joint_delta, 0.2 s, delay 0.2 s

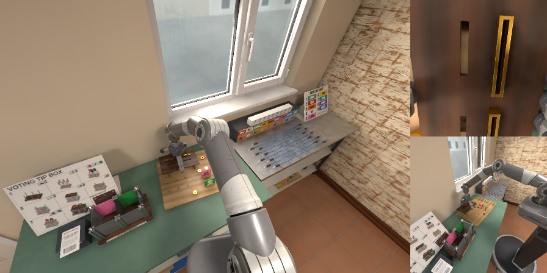R joints -6 71 24 63 -45 59 7, 722 218 69, 1 0 -100, 98 19 1, 140, tips 0 -82 177, 30 82 179, 0 81 179, -30 81 179. Torso joints 870. Base. Camera 21 144 963, 71 -11 -70, -15 -99 0

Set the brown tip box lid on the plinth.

R484445503563507494539485t500525504i500487504m500488503r500486503 B500500500
